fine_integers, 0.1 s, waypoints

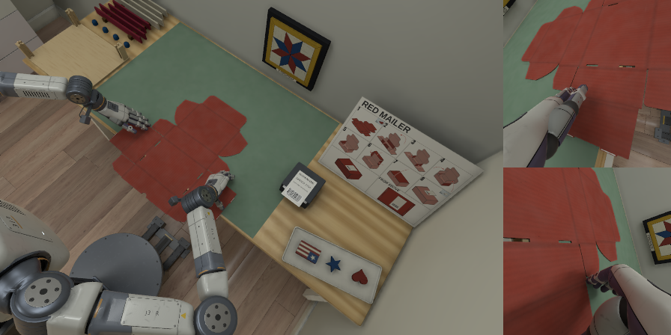R 545 -270 818, 16 -34 -92, 82 57 -7, 96, tips 15 -9 124, 21 102 126, 4 102 125, -12 103 122, -28 101 104. L 501 213 816, -23 11 -97, -69 68 25, 30, tips 55 -104 75, 27 -144 96, 4 -154 102, -18 -145 97, -39 -121 88. Base. Camera 313 -511 1837, 34 20 -92, 60 -80 5
54488,-26989,81827,12889,24999,-3388,9571,1504,-868,12410,2116,10157,12562,401,10248,12533,-1248,10270,12165,-2778,10057,10435,50082,21262,81574,11602,-27213,-2938,2977,5507,-10384,7487,2652,-14356,9650,383,-15367,10164,-1783,-14520,9734,-3924,-12107,8772,0,0,0

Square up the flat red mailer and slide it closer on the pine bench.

54488,-26989,83827,12978,25087,-3661,8478,1504,-368,12410,2116,9457,12562,401,9748,12533,-1248,9770,12165,-2778,9657,10635,50082,21262,83574,11552,-27114,-3112,2735,5504,-10390,7479,2647,-14358,9646,482,-14887,10689,-1784,-14450,9701,-4001,-12328,8490,-57,-3,0
